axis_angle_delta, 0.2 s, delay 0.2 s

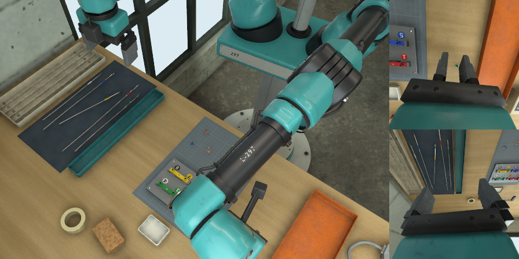R 592 -296 1104, 0 0 -100, 0 100 0, 94. L 760 136 912, -47 10 -88, 22 98 -1, 26. Camera 1000 149 1630, -49 -27 -83, -49 87 0

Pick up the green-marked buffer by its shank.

right position: 0.0 0.0 0.0
left position: 1.4 1.2 0.2; rotation: -0.18 -0.97 -0.15 3.9
